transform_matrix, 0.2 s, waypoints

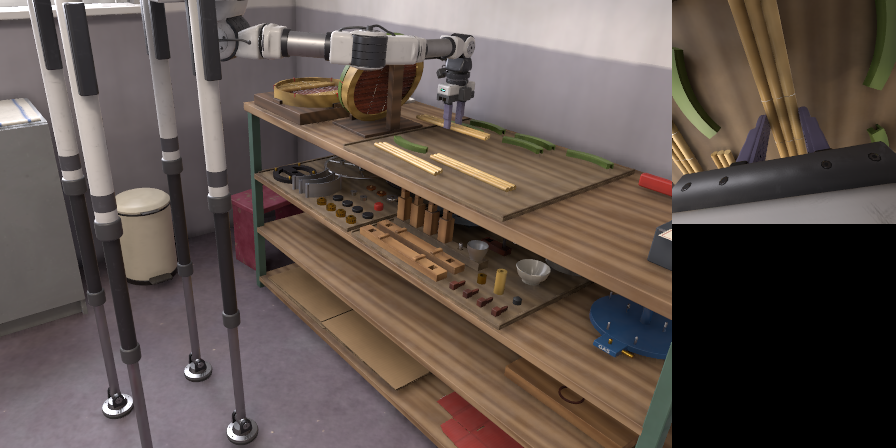R 849 -234 891, 1 0 -100, 100 2 1, 38. Base. Camera -412 -1375 1365, 53 72 -44, 81 -58 2
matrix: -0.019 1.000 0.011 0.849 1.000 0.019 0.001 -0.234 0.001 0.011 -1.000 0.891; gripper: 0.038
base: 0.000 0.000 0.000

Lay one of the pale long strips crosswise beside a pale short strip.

matrix: -0.021 1.000 0.003 0.804 1.000 0.021 0.007 -0.234 0.007 0.003 -1.000 0.923; gripper: 0.029
